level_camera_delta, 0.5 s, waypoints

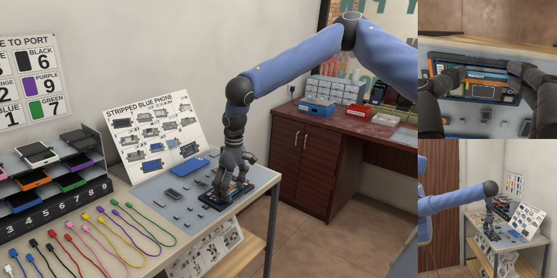R 77 598 856, 0 100 0, -64 0 -77, 68, tips 0 -46 176, 15 42 177, -15 47 177. Base. Camera 636, 0 42 91, 100 1 0

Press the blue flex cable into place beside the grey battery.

R501496500500500499509t500496500i500507501m500503501 B500500500
